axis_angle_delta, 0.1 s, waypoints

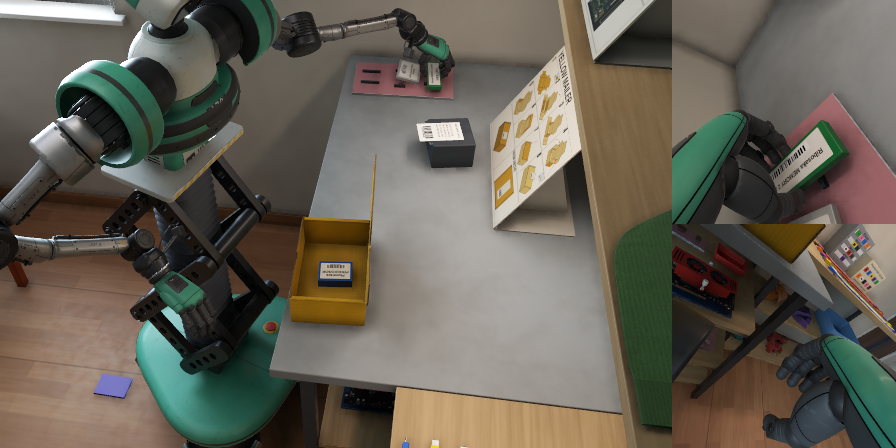R 157 -228 745, 19 -9 -98, 98 -8 19, 40, tips 15 19 124, 21 75 125, 4 75 126, -13 74 122, -27 77 109. L 284 819 837, -11 25 -96, -92 -40 1, 37, tips 16 -21 124, 21 -73 125, 4 -73 125, -13 -67 122, -27 -70 109. Base. Camera 892 -953 2000, -34 63 -70, 89 47 -1

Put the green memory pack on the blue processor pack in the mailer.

right position: 0.0 0.0 -0.1; rotation: -0.79 0.27 0.54 0.6; gripper: 4.0; thumb: 0.0 0.1 0.0; ring: 0.0 0.0 0.0; little: 0.0 0.0 0.0
left position: 1.1 -2.1 8.7; rotation: 0.95 -0.32 0.03 0.1; gripper: 2.2; thumb: 0.1 -1.4 -0.3; index: 0.0 1.2 -0.2; middle: 0.1 0.8 -0.2; ring: 0.0 0.2 0.0; little: 0.0 0.2 0.0
base: 0.0 0.0 0.0
